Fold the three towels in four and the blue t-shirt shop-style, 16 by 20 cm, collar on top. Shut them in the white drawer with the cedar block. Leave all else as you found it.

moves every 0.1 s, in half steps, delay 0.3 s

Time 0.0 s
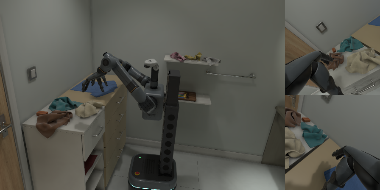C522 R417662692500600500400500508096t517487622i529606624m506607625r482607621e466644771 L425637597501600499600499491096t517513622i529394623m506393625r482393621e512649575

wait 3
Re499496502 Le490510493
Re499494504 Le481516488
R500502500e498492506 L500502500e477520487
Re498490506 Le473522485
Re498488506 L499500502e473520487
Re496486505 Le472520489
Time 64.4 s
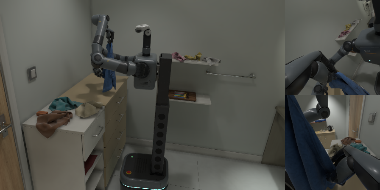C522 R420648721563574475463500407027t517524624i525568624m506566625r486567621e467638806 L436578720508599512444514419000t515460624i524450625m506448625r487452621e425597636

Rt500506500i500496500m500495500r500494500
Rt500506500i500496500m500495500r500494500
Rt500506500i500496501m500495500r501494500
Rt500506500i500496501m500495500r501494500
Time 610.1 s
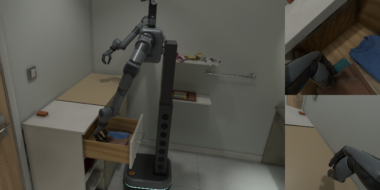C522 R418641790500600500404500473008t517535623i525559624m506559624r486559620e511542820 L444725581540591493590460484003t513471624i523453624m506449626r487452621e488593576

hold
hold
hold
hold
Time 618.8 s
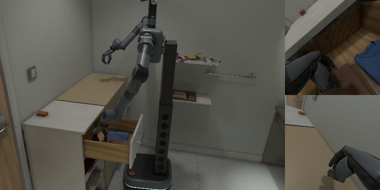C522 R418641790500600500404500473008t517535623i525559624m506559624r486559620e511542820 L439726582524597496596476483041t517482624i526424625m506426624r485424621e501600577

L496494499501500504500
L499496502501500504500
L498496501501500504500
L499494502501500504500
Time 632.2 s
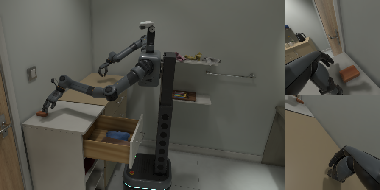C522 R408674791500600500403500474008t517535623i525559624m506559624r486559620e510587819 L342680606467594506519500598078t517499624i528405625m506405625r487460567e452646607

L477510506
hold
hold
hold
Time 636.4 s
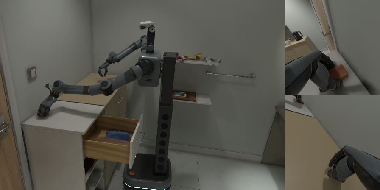C522 R408674791500600500403500474008t517535623i525559624m506559624r486559620e510587819 L331690608466594507519500598035t517481624i526429625m506430625r487460565e443642621

Lr500500497
hold
Lt502483497r500499497
hold
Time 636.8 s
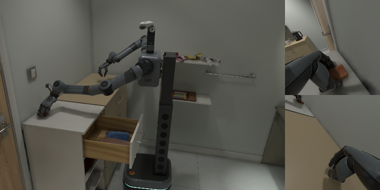C522 R408674791500600500403500474008t517535623i525559624m506559624r486559620e510587819 L331690608466594507519500598035t517481623i526430625m506430624r487460561e443642621

hold
Lr500499498
hold
hold
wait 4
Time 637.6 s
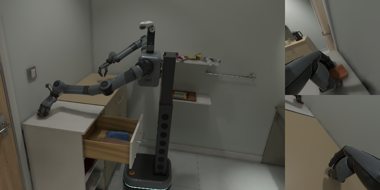C522 R408674791500600500403500474008t517535623i525559624m506559624r486559620e510587819 L331690608466594507519500598035t517481624i526430625m506430624r487458556e443642621

L504482499
L509464499e506496473
L520460496
L533464494498500499500
L554470487
L572478483500500500500
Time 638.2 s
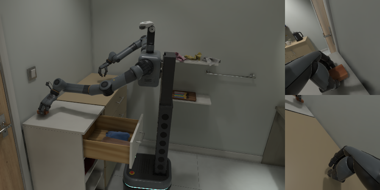C522 R408674791500600500403500474008t517535623i525559624m506559624r486559620e510587819 L332686608466594507519500598035t517481624i526430625m506430624r487458556e443641619

L582486479
L584492480e565524438
L581496481e563518446
L579498482e563516452
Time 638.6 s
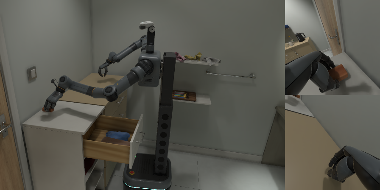C522 R408674791500600500403500474008t517535623i525559624m506559624r486559620e510587819 L345680605466594506519501598035t517481624i526430625m506430624r487458556e452646607

L577500482e564512457
L577500480e565510459
L579500480e566508464
L579500480e567504466
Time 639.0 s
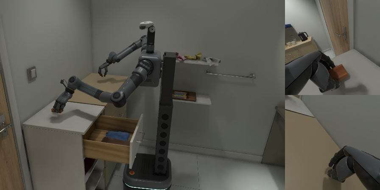C522 R408674791500600500403500474008t517535623i525559624m506559624r486559620e510587819 L363679601466594506519501598035t517481624i526430625m506430624r487458556e466651594

L577500480e568500469
L577502480e571500472
L579502480e573498474
L579502480e576494477
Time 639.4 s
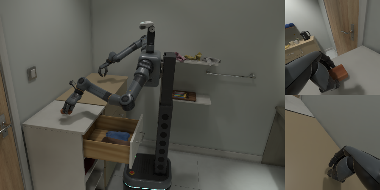C522 R408674791500600500403500474008t517535623i525559624m506559624r486559620e510587819 L380678597466594506519501598035t517481624i526430625m506430624r487458556e481653586

L578504478500498500500e579492480
L578506478e582490485
L579506480e585488490
L577506480e585486495
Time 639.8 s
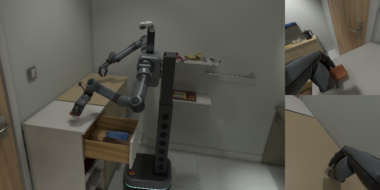C522 R408674791500600500403500474008t517535623i525559624m506559624r486559620e510587819 L397678593466594506519500598035t517481624i526430625m506430624r487458556e498652580

L577508480
L575510481
L574514479
L574518477e591476518
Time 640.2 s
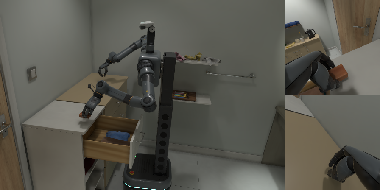C522 R408674791500600500403500474008t517535623i525559624m506559624r486559620e510587819 L412680589466594506519500598035t517481624i526430625m506430624r487458556e517649578

L574528477e589472523
L572538478e585474530
L562546481e570476530
L550552488
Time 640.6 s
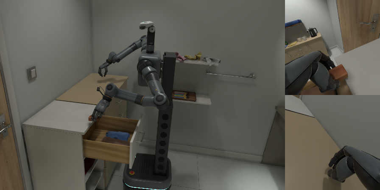C522 R408674791500600500403500474008t517535623i525559624m506559624r486559620e510587819 L429682585466594506519500598035t517481624i526430625m506430624r487458556e536646581

L538562491
L529572494
L520578496e510510516
L513578498e501516511
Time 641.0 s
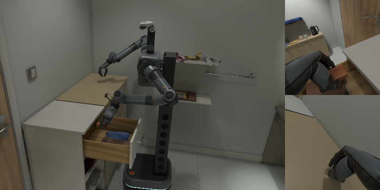C522 R408674791500600500403500474008t517535623i525559624m506559624r486559620e510587819 L443694581466594506519500598035t517481624i526430625m506430624r487458556e552641587

L509572499e496520511
L506560500
L502546499
L500532500
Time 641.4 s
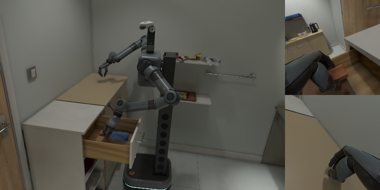C522 R408674791500600500403500474008t517535623i525559624m506559624r486559620e510587819 L448711580466594506519500598035t517481624i526430625m506430624r487458556e555643591

L502516501
hold
hold
hold
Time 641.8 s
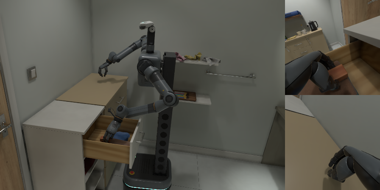C522 R408674791500600500403500474008t517535623i525559624m506559624r486559620e510587819 L448720580466594506519500598035t517481624i526430625m506430624r487458556e554647594

L498500499
L498504499
L500508500
L500508500
L500508500
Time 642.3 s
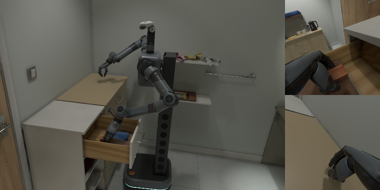C522 R408674791500600500403500474008t517535623i525559624m506559624r486559620e510587819 L448720580466594506518500598035t517481624i526430625m506430624r487458556e554648594

L500508500
L500508500
L500508500
L500508500
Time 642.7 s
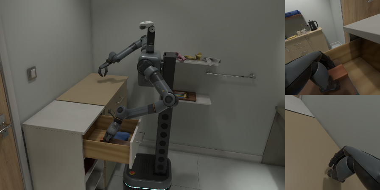C522 R408674791500600500403500474008t517535623i525559624m506559624r486559620e510587819 L448722580466594506518500598035t517481624i526430625m506430624r487458556e554649595

L498508499e494500494
L498508499
L500508500
L500508500
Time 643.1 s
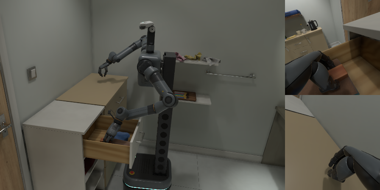C522 R408674791500600500403500474008t517535623i525559624m506559624r486559620e510587819 L448724580466594506518500598035t517481624i526430625m506430624r487458556e553650595

L500508500
L500508500
L500510500501500498500
L500508500
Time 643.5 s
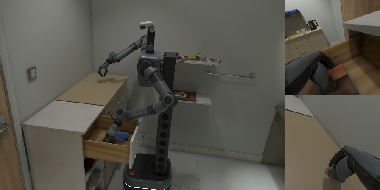C522 R408674791500600500403500474008t517535623i525559624m506559624r486559620e510587819 L448725580466594506518500598035t517481624i526430625m506430624r487458556e553650595

L500500500500500500500
hold
hold
hold
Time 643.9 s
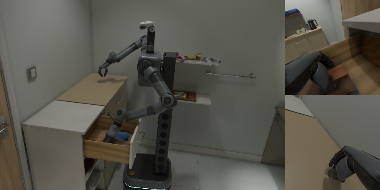C522 R408674791500600500403500474008t517535623i525559624m506559624r486559620e510587819 L448727580467594506518500598035t517481624i526430625m506430624r487458556e552651595

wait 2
L501500498t501484497m500508498r500499500
L501498498t500493499i500504499m500504499
L500498500t500501500i500499500m500499500r500501500
Lt500501500r500501500
L500498500t500501500i500498500m500498500
Lt500502500i500498500m500498500
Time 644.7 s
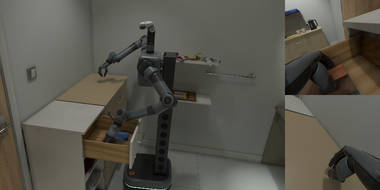C522 R408674791500600500403500474008t517535623i525559624m506559624r486559620e510587819 L448727580466594506518500598035t517481624i526430625m506430625r486457556e552651595

Lt500504500i500496500m500496500
L500498500t500508500i501491500m500490500r500501504
Lt500505500r500500506
L500498500t500502500r500500507
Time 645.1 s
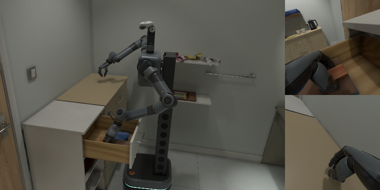C522 R408674791500600500403500474008t517535623i525559624m506559624r486559620e510587819 L448726580466594506518500598040t517484624i526427625m506428625r487458556e552650595

Lt500499500i500498500r500501506
Lr500501504
Lr500501503
hold
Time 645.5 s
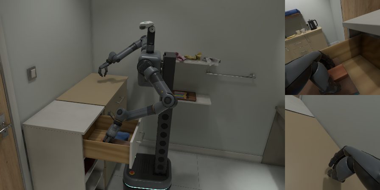C522 R408674791500600500403500474008t517535623i525559624m506559624r486559620e510587819 L448726580466594506518500598055t517490624i527419625m506418625r487459562e552650595

R500498500 L500498500
R500490500e500492500 L500490500e499490498
R500476500e500476500 L500476500e499476498
R500462500e500464500 L500462500e500464500
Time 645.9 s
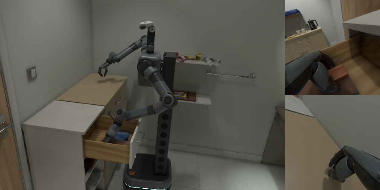C522 R408674791500600500403500474008t517535623i525559624m506559624r486559620e510587819 L448726580466594506518500598054t517489624i527418625m506418625r487460567e552650595

R500452500e504458501 L501452498e502456499
R502450501e504458499 L500450500e502456499
R500456500e502460501 L500456500e500460500
R500464500e498460499 L500462500e498462499
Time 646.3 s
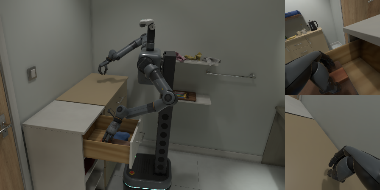C522 R408668791500600500403500474008t517535623i525559624m506559624r486559620e510583819 L448719580466594506518500598054t517489624i527418625m506418625r487460567e553646594

R500464500e498462499 L498464499e498462499
R498460499e500462500 L498462499e500462500
R501464498e500462500 L500462500e499462502
R501468498e496462501 L502468501e499464502
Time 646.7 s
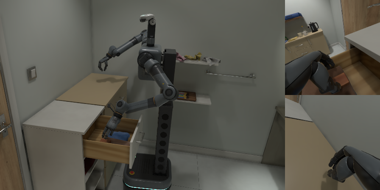C522 R408658792500600500403500474008t517535623i525559624m506559624r486559620e511574819 L448710580466594506518500598054t517489624i527418625m506418625r487460567e553636594

R502480501e494468500 L500482500e498472501
L500494500e498488501
Le500498500
hold
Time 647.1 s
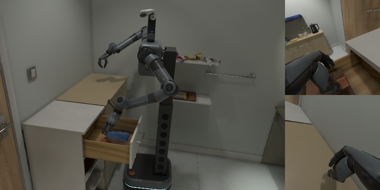C522 R408651791500600500403500474008t517535623i525559624m506559624r486559620e511565819 L448702580466594506518500598054t517489624i527418625m506418625r487460567e553628594

hold
hold
L501496498500506500500t500494500i499506500m500506500
L499490496498512499500t500489500i499511500m500511500
L500486494498516501500t500488500i499512500m500512500
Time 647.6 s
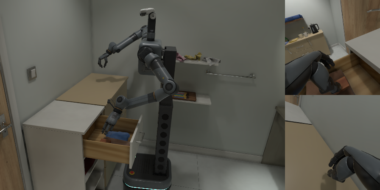C522 R408650791500600500403500474008t517535623i525559624m506559624r486559620e510563819 L448702580466594506518500598054t517489624i527418625m506418625r487460567e552626594

L500484492497520503500t500489500i499512500m500512500
R500500500 L502482492497524503500t500490500i499512500m500512500
L503480490497526503500t500490500i499511500m500512500
L505482491499526504500t500490500i499506500m500506500
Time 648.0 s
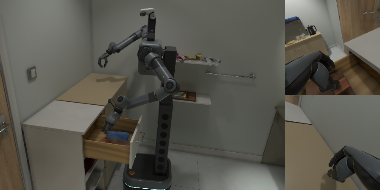C522 R408650791500600500403500474008t517535623i525559624m506559624r486559620e510563819 L448700579467594508526501597036t517480624i526428625m506428625r487460567e553623593

L505482491498524506500t500499499i500502499m500501499
L506484494496524505500t500494498i500505498m500504498r500500499e511466491
L506486494497526503500t500499500i500501500m500501500r500499500
L507488496497526503500t500494499i500503500m500503500r500500499
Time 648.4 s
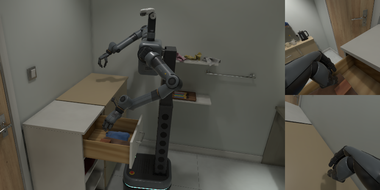C522 R408650791500600500403500474008t517535623i525559624m506559624r486559620e510563819 L448696577466593512544504590011t517468624i525441625m506441625r487460567e556615590

L507488496496526505500t501490498i500504499m500504499r500500497
L507490496498524508500t500500501i500499500m500500501r500500501
L509492497497524510500m500498501
L511492499499524510500r500500502
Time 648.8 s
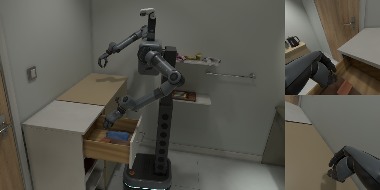C522 R408650791500600500403500474008t517535623i525559624m506559624r486559620e510563819 L450693576467593517560507580005t517464623i524443624m506443624r487459566e559608588

L513494500499524510500t500502500m500499500
L513494500499524510500
L513494498499524510500
L517494499497524510500
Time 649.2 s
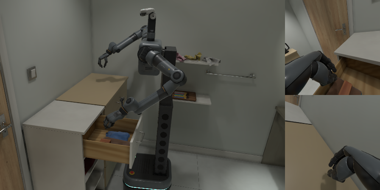C522 R408650791500600500403500474008t517535623i525559624m506559624r486559620e510563819 L451691576464591521573513567005t517463624i524442624m506442625r487460567e563608592

L517494499497524510500
L519496500499524510500
L521496500500524508500
L523494499500524508500
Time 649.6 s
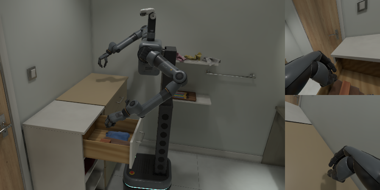C522 R408650791500600500403500474008t517535623i525559624m506559624r486559620e510563819 L454690576462589527583520552005t517464623i524442624m506442625r487460567e566611598

L525494499499524510500
L530496499496522511500
L538496499494520513500e509512524
L552494499490518514500e518508537
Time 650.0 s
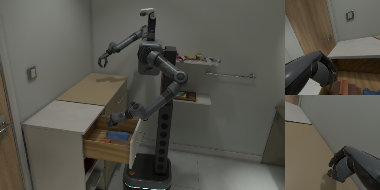C522 R408650791500600500403500474008t517535623i525559624m506559624r486559620e510563819 L459688576462586533590526535005t517464623i524442624m506442625r487460567e568613601

L571494501487516515500e523504547
L582496500487514515500e525500549
L588498500487512515500e521506555
L585500503488512513500e516516564
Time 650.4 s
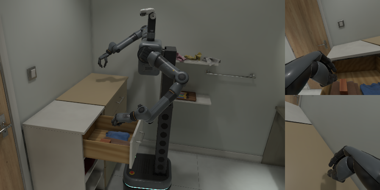C522 R408650791500600500403500474008t517535623i525559624m506559624r486559620e510563819 L468687576459584534591536520005t517464623i524442624m506442625r487460567e570615606

L581502508484510510500e510522568
L581506515483508507500e508520569
L582508519484506505500e504518568
L576512524484506505500e500516563
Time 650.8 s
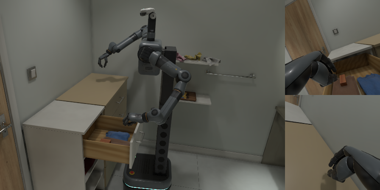C522 R408650791500600500403500474008t517535623i525559624m506559624r486559620e510563819 L486686576453583530588548506005t517464623i524442624m506442625r487460567e575616619

L568516525484506505500e496512553
L555528525486504506500e494512540
L544542526486502506500
L532558526488502507500
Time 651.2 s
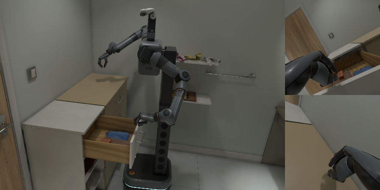C522 R408650791500600500403500474008t517535623i525559624m506559624r486559620e510563819 L504688580449584521585553495005t517464623i524442624m506442625r487460567e576620635

L519568527489500507500e490516499
L502564521494500506500
L491554516499500504500
L482540511501500502500
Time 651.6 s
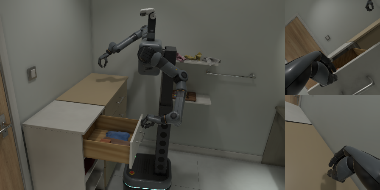C522 R408650791500600500403500474008t517535623i525559624m506559624r486559620e510563819 L514696585445583512582556487005t517464623i524442624m506442625r487460567e574624642

L483526507
L489514503500500500500
hold
L500500500
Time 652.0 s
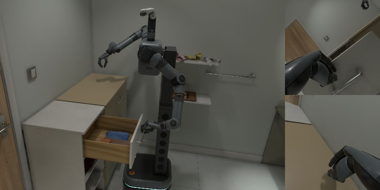C522 R408650791500600500403500474008t517535623i525559624m506559624r486559620e510563819 L512708589441580510579560486005t517464623i524442624m506442625r487460567e571628640

hold
hold
L496500501
L491500503
L484502504499500502500
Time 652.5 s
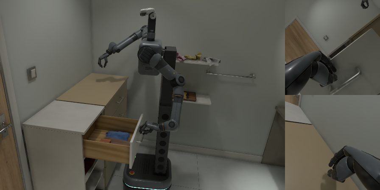C522 R408650791500600500403500474008t517535623i525559624m506559624r486559620e510563819 L511710590441580510579560486005t517464623i524442624m506442625r487460567e570630640

L480502504
L478502504501500502500
L473504506m500497501
L469504507m500495502
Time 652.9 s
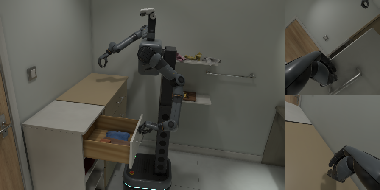C522 R408650791500600500403500474008t517535623i525559624m506559624r486559620e510563819 L509710590441580510579560486005t517464623i524442624m506442625r487460567e570630640

L466504508m500493502e497504495
L467504506499502502500m500493503e499502491
L467502506m500492503e499502489
L467502506501500502500m500492503
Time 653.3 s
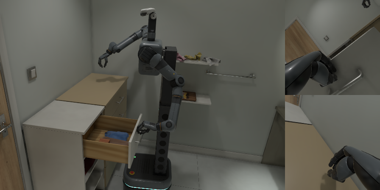C522 R409650791500600500403500474008t517535623i525559624m506559624r486559620e510563819 L506710591440579510578561487003t517464623i524442624m506447623r487460567e569631641

L469502507501500502500m500491503
L469502507m500491503
L469500507499502502500m500491503
L469500507m500492503
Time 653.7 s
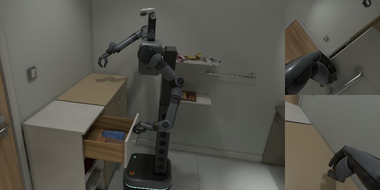C522 R408650791500600500403500474008t517535623i525559624m506559624r486559620e510563819 L499711592438578511577563487004t517464623i524442624m506445623r487460567e568632639

L469500507501502502500
L469500507501500504500m500491503
L469500507m500491503
L467498506
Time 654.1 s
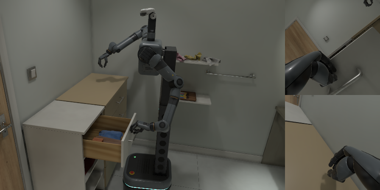C522 R408650791500600500403500474008t517535623i525559624m506559624r486559620e510563819 L494711593437577511576564487005t517464623i524442624m506444624r487460567e567633639

L467498506501502502500m500492503
L467498506
L469498507499502502500m500492503
L469498507499500504500m500492503
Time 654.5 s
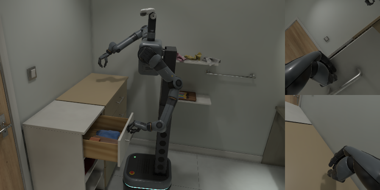C522 R408650791500600500403500474008t517535623i525559624m506559624r486559620e510563819 L488711594436576511575565487005t517464623i524442624m506443624r487460567e565635639

L469498507
L467498506501502502500
L467498506
L471498506499502502500
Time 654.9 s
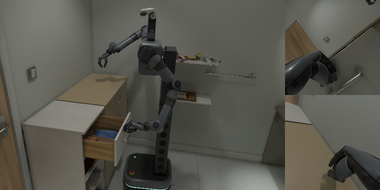C522 R408650791500600500403500474008t517535623i525559624m506559624r486559620e510563819 L483711595434575511574566488005t517464623i524442624m506443625r487460567e564637639

L475498505
L480498504499500502500
L482498505
hold
